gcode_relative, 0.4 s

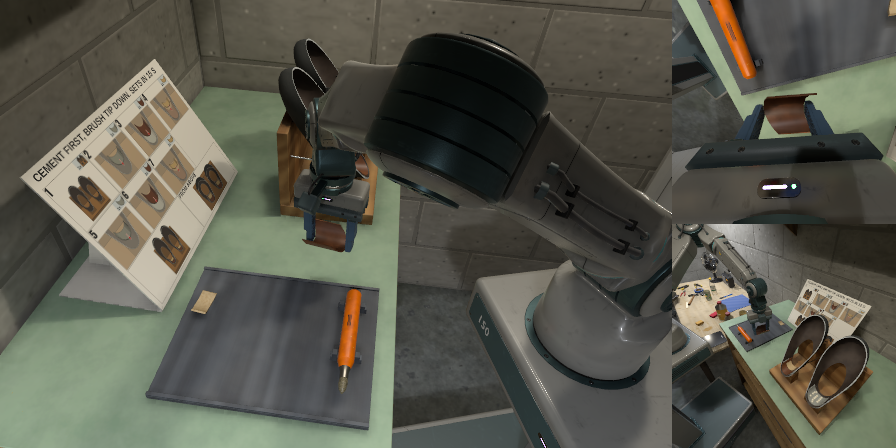R 380 -256 114, -1 -1 -100, 88 -47 0, 58. Camera 501 311 665, -17 -73 -66, -98 19 4

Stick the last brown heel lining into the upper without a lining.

G91 G1 X-54.2 Y-68.1 Z36.1 A0.0 B-0.1 C2.2 S53.7
